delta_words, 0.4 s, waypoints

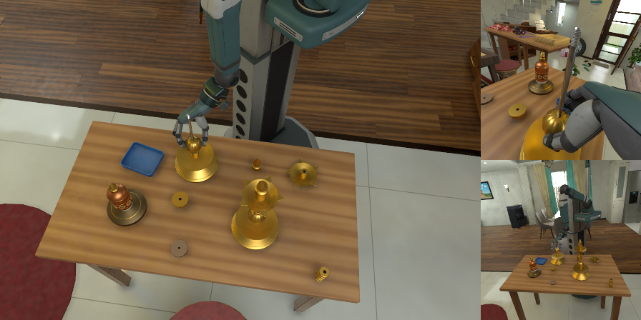R -128 900 572, 4 86 -52, -100 1 -5, 45, tips 15 15 124, 21 76 125, 4 76 125. Base. Camera 1033, 2 87 49, 100 -2 0

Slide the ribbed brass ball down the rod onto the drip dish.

R down 19 away 1 tipleft 1 close 14t503526494i499484497m501491498 B500500500
